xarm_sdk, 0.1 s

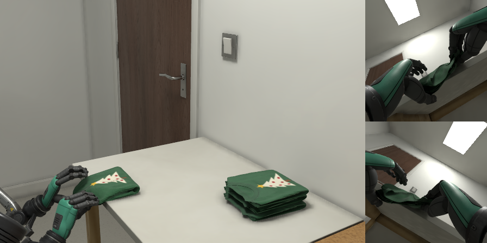R 553 -49 4, 95 32 1, -4 10 99, 1, tips 14 35 125, 21 51 126, 2 50 127, -12 47 122, -28 49 109. L 568 59 -6, 95 -31 0, 3 10 -99, 77, tips 15 -1 124, 21 -93 125, 4 -92 125, -12 -93 122, -27 -93 108. Base. Camera 250 -1135 593, 47 83 -30, 87 -49 1
right.set_servo_cartesian([553.1, -48.5, 3.7, 89.5, 6.2, 108.4])
right.set_gripper_position(6)
right.move_thumb(14.1, 34.7, 124.9)
right.move_index(20.5, 50.6, 125.7)
right.move_middle(1.9, 50.3, 126.6)
right.move_ring(-12.4, 47.0, 121.6)
right.move_little(-27.6, 49.4, 108.7)
left.set_servo_cartesian([567.5, 58.7, -6.4, -90.1, 6.2, -107.8])
left.set_gripper_position(678)
left.move_thumb(14.9, -0.8, 124.2)
left.move_index(21.4, -92.8, 124.9)
left.move_middle(3.6, -92.2, 125.4)
left.move_ring(-12.4, -92.6, 121.8)
left.move_little(-27.1, -93.0, 107.8)
base.move(0.0, 0.0, 0.0)

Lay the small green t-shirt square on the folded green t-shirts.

right.set_gripper_position(0)
right.move_thumb(19.2, 73.7, 105.9)
right.move_index(19.0, 28.6, 114.7)
right.move_middle(5.3, 36.9, 119.5)
right.move_ring(-12.4, 46.8, 121.5)
right.move_little(-27.5, 49.4, 108.7)
left.set_servo_cartesian([561.3, 58.9, -4.8, -90.0, 6.2, -107.8])
left.move_thumb(15.0, -0.9, 124.2)
left.move_index(21.3, -92.8, 124.9)
left.move_middle(3.7, -92.1, 125.4)
left.move_ring(-12.8, -92.8, 121.2)
left.move_little(-27.3, -94.6, 107.6)
